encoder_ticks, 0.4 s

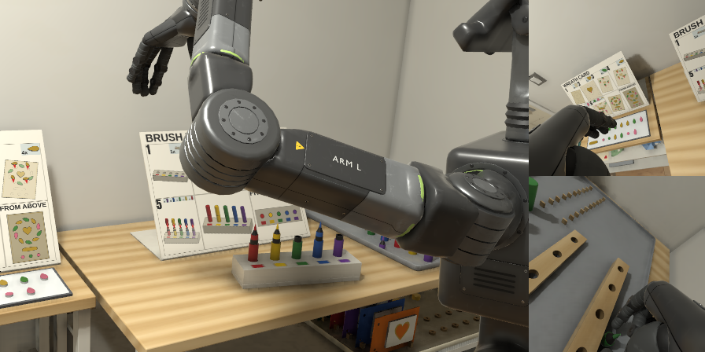R joints 121 125 -114 105 73 -53 4, 268 -634 33, 0 0 -100, 94 -35 0, 14, tips 15 26 124, 15 67 125, 7 43 74, -10 40 66, -21 39 60. L joints 116 49 -61 90 -101 106 -143, 497 280 419, 0 0 -100, -100 0 0, 96, tips 15 12 123, 21 -106 124, 4 -106 125, -13 -107 122, -28 -104 102. Torso joints 236. Base. Camera -176 999 543, 55 -80 -25, -81 -58 8
3422,3476,746,3242,2876,1440,2094,14,15,26,124,15,67,125,7,43,74,-10,40,66,-21,39,60,3369,2604,1349,3078,900,3256,426,96,15,12,123,21,-106,124,4,-106,125,-13,-107,122,-28,-104,102,236,0,0,2048

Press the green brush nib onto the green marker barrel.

3433,3479,727,3236,2869,1451,2089,5,15,32,124,15,59,126,7,44,74,-10,40,65,-21,39,60,3371,2603,1350,3077,901,3256,426,96,15,12,123,21,-106,124,4,-106,125,-13,-107,122,-28,-104,102,236,0,0,2048
